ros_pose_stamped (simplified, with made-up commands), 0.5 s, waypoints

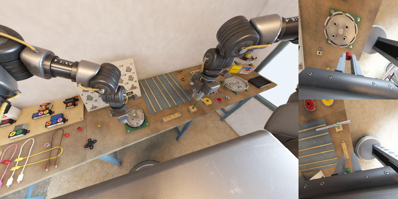R 382 -346 242, 0 -1 -100, -99 -11 0, 18. L 407 44 140, 0 0 -100, -99 -12 0, 17. Base. Head -15 51. Camera 123 -20 638, 60 -16 -78, -26 -96 0
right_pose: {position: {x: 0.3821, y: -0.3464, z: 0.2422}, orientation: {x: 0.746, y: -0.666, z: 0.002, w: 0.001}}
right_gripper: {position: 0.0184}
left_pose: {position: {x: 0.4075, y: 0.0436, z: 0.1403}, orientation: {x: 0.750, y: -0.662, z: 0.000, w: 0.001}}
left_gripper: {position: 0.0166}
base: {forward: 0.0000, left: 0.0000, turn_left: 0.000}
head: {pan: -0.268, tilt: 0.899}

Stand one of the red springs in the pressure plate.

right_pose: {position: {x: 0.3825, y: -0.3466, z: 0.2418}, orientation: {x: 0.746, y: -0.666, z: 0.002, w: 0.001}}
left_pose: {position: {x: 0.4361, y: 0.0030, z: 0.1279}, orientation: {x: 0.750, y: -0.662, z: 0.002, w: 0.001}}
left_gripper: {position: 0.0098}
